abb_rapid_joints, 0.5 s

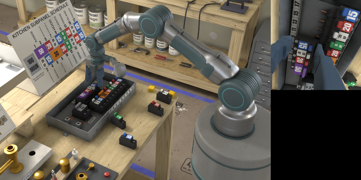R joints 7 61 66 0 52 -95, 729 -84 955, 1 0 -100, -100 3 -1, 57. Torso joints 312. Base. Camera -150 1102 2065, 39 -68 -62, -87 -49 0
MoveAbsJ [6.8,61.0,66.0,-0.1,52.3,-95.1], vmax, fine, tool0;
g_MoveTo 57.0;
Set_torso [312.4];
Set_base [0.0,0.0,0.0];

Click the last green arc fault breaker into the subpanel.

MoveAbsJ [4.9,54.4,76.5,-0.4,48.2,-54.1], vmax, fine, tool0;
